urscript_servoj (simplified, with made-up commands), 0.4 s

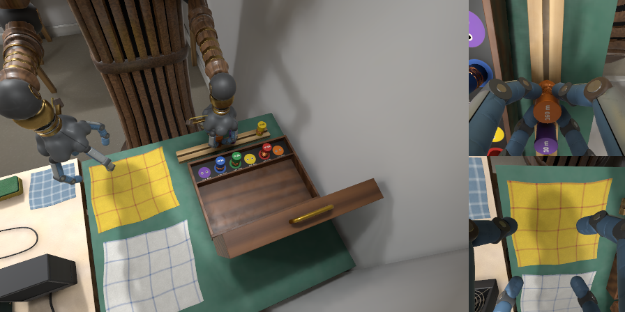R joints -24 -24 22 129 17 -105 -37, 361 -237 201, 0 14 -99, 70 70 10, 111, tips 0 -65 179, 65 0 179, 0 66 179, -65 0 179. L joints 3 -27 -8 114 -3 -87 50, 327 187 68, 0 -1 -100, -70 -72 0, 27, tips 0 23 179, 23 0 178, 0 -23 178, -24 0 179. Torso joints 632. Camera 839 -25 922, -43 25 -87, 35 93 9
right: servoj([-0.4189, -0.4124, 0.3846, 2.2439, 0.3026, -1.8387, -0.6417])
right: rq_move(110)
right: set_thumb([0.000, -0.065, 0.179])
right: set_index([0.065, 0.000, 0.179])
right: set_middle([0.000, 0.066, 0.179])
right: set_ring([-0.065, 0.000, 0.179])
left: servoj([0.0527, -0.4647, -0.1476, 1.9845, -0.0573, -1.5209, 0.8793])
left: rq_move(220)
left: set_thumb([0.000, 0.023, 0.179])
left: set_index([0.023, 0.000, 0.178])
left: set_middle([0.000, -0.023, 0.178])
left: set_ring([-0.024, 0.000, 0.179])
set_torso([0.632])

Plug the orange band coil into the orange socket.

right: servoj([-0.4184, -0.4116, 0.3853, 2.2431, 0.3041, -1.8399, -0.6422])
right: rq_move(109)
right: set_middle([0.000, 0.065, 0.179])
left: servoj([0.0530, -0.4727, -0.1534, 2.0820, -0.0608, -1.6106, 0.8785])
left: rq_move(241)
left: set_thumb([0.000, -0.011, 0.154])
left: set_index([-0.024, 0.000, 0.141])
left: set_middle([0.000, 0.022, 0.142])
left: set_ring([0.024, 0.000, 0.140])
